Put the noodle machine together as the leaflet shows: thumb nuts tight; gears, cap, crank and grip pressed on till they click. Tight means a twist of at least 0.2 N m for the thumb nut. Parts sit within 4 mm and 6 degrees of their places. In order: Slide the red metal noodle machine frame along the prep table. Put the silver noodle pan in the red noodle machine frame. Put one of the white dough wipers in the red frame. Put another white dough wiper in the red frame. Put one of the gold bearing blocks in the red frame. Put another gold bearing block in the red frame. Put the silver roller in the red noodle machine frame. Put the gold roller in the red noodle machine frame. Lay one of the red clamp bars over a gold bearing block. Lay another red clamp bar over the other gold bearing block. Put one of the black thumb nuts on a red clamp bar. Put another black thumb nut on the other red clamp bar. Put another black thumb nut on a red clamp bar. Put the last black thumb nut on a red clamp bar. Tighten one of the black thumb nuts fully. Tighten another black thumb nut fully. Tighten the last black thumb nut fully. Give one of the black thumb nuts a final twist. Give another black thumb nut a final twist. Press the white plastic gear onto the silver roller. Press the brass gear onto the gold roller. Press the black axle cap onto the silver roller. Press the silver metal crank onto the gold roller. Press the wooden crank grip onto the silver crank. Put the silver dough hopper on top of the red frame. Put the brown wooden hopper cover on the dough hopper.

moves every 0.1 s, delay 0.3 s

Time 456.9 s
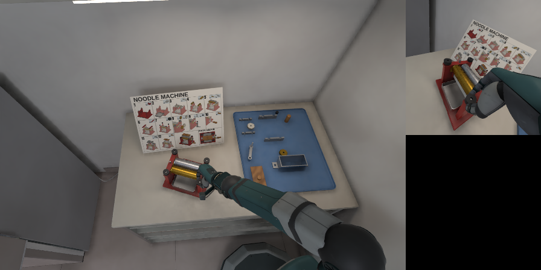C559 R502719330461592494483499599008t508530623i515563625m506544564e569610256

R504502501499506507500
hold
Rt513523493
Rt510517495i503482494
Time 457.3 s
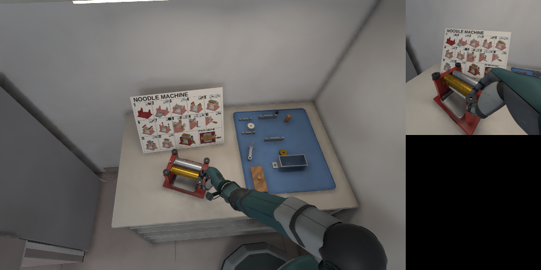C559 R503719330438578503505500600008t508531623i515564625m506545562e569610256

Rt504506499i501494499
Rt500499500i500501500
Rt500497500i500503500
R502501501t500495500i499505500
Rt503491501i499508500m500499505
Rt505492501i500507500m500498507
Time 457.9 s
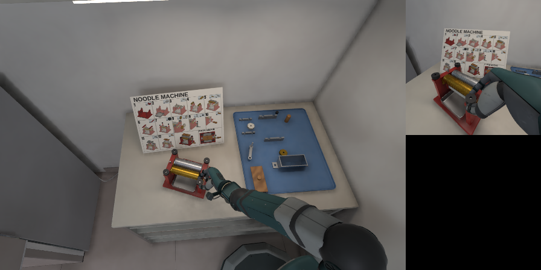C559 R503719330438579503505500600011t508529623i515566626m506545562e569610256

Rt505495501i500503500m500499508
Rt504499501m500500506
Rm500500505
Rm500500502
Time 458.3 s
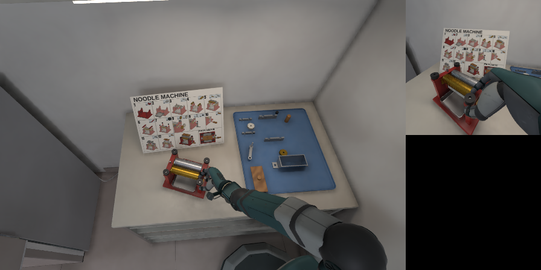C559 R503719330438579503505500600022t512521624i515574626m506543568e569610256

Rt501500500m500500502
R499500500501498497500
R497499501502487484500
R495497502503475470500
